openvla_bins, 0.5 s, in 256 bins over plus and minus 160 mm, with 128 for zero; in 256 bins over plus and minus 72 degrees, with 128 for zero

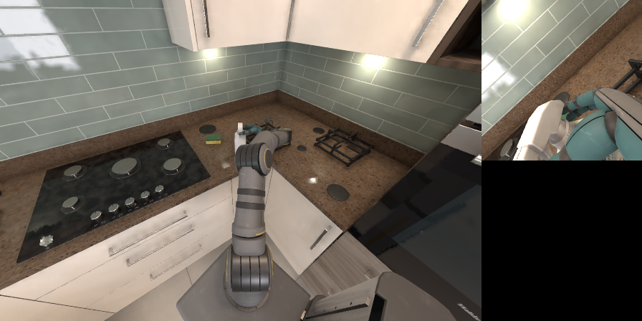R 2 -147 799, -99 11 9, 2 -49 87, 74, tips 13 -4 105, 18 83 106, 3 83 105. Base. Head -47 43. Camera 620, 0 -73 -68

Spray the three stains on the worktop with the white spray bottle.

127 127 129 128 127 127 213 128 131 128 128 125 128 128 124 129 128 128 128 128 128
